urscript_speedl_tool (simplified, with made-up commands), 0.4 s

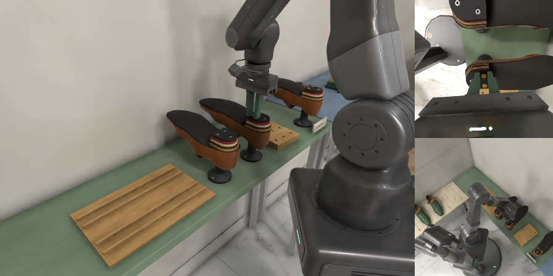R 134 357 757, 0 100 0, -70 0 71, 16. Camera 519, 0 50 86, 100 0 0

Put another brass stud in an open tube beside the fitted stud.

speedl(in_tool([0.000, 0.010, -0.021, 0.00, 0.00, 0.00]), a=5)
rq_move(217)
